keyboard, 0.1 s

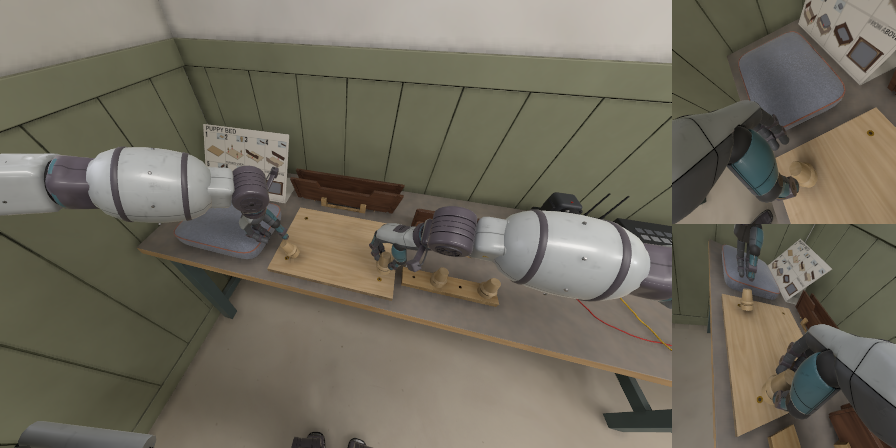R 150 566 376, 0 100 0, -58 0 82, 26, tips 22 35 152, 34 81 154, 9 81 154. L -204 571 473, 42 91 6, 88 -39 -26, 60, tips 21 -18 153, 34 -98 155, 9 -99 154. Base. Head 5 47. Camera 1529, 0 74 68, 100 0 0

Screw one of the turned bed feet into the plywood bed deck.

R> x15 L> z4 middle 0 -1 0
